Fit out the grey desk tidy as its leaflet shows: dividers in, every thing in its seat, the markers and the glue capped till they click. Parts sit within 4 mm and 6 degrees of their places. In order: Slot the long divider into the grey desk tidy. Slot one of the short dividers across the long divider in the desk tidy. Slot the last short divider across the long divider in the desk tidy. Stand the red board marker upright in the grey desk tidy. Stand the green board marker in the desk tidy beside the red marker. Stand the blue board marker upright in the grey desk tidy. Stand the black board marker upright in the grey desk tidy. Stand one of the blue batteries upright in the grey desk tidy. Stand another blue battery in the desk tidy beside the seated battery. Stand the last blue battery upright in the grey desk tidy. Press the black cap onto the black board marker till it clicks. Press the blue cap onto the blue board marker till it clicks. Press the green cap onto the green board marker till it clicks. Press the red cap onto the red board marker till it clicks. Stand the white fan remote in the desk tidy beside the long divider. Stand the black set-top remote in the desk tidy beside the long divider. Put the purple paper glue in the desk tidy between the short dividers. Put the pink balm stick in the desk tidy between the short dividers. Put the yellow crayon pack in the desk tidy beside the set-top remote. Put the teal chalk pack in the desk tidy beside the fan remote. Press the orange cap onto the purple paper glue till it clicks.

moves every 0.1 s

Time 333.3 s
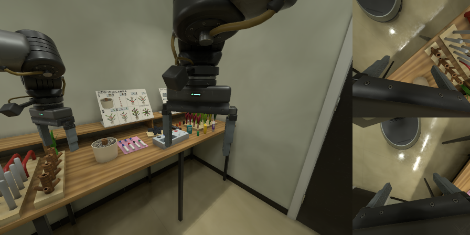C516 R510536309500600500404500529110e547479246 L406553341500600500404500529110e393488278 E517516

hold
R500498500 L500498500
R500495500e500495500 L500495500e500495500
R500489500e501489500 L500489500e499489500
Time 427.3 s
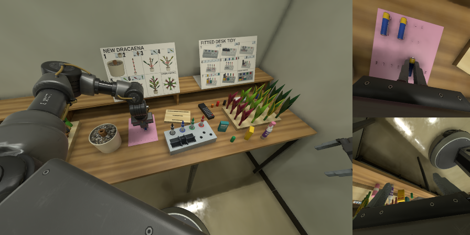C547 R650627306461591515463500407110e651549241 L451654370493597525597500525012e403557344 E522547

L500503499500500500515e501502500
hold
L500500500
hold
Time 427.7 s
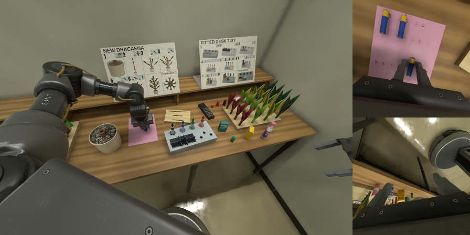C547 R650627306461591515463500407110e651549241 L451655370493596525597500525027e404558344 E522547

L500501500498500499500
L499501502492500498500
L498501505484500496500
L498501508477500495500
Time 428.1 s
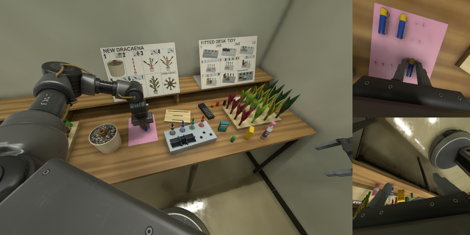C547 R650627306461591515463500407110e651549241 L451656371496599515597500525027e403557344 E522547

L498500508474500494500
L499499507477500494500
L499499505482500494500
L499499502489500497500
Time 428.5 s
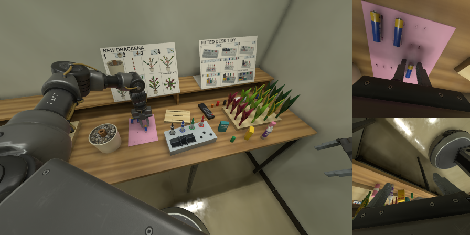C547 R650627306461591515463500407110e651549240 L450656374504599484597500525027e409558346 E522547

L499499501496500499473
hold
L500500500
hold
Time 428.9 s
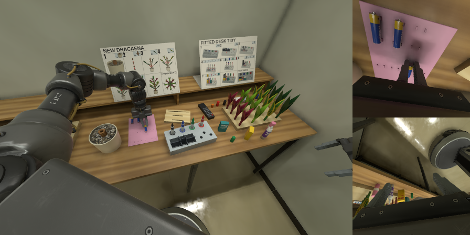C547 R650627306461591515463500407110e651549241 L450655374505598480597500525013e411559347 E522547

L500499500
L500492500
L501483500
L509469500504501498500e490480498
